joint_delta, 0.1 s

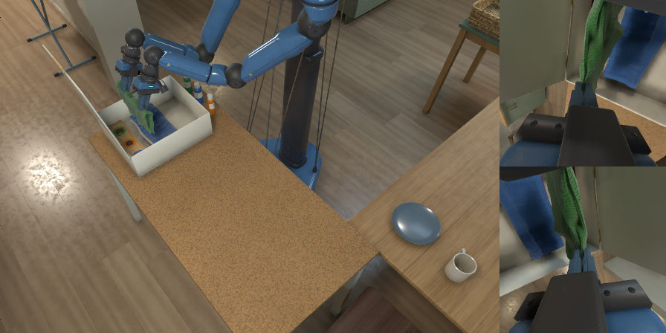R joints 13 23 106 6 -102 -100, 620 -311 278, 47 0 -88, 88 1 47, 7. L joints -41 43 70 -18 -92 -52, 621 -169 277, 47 0 -88, -88 -1 -47, 7. Torso joints 737. Base. Camera 985 1008 1408, -36 -47 -81, -78 63 -2

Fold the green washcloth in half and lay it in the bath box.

R500500500499500502498 L500500500499500498497 B500500500
